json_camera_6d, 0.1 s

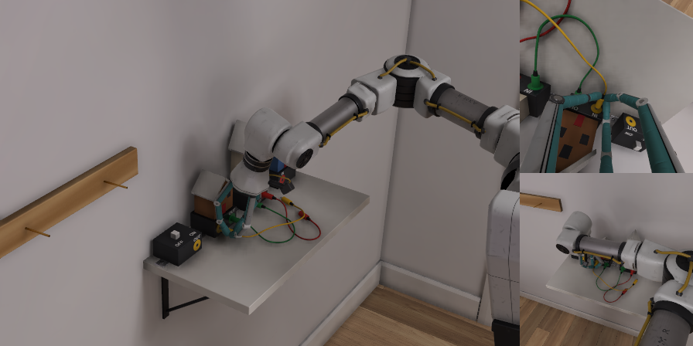R -64 132 1930, -28 75 60, -64 33 -70, 4, tips 0 -17 199, 3 -1 199, -5 3 200. Base. Camera 1095, 3 -87 -49
{"arm": {"position": [-0.064, 0.132, 1.930], "rotation": [0.720, 0.576, -0.387, -0.636, 0.326, -0.699], "gripper": 0.004, "thumb": [0.000, -0.017, 0.199], "index": [0.003, -0.001, 0.199], "middle": [-0.005, 0.003, 0.200]}, "base": [0.000, 0.000, 0.000]}

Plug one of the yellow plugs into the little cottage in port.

{"arm": {"position": [-0.069, 0.130, 1.932], "rotation": [0.719, 0.578, -0.386, -0.637, 0.325, -0.699], "gripper": 0.007, "thumb": [0.000, -0.010, 0.197], "index": [-0.009, -0.005, 0.194], "middle": [0.009, -0.005, 0.194]}, "base": [0.000, 0.000, 0.000]}
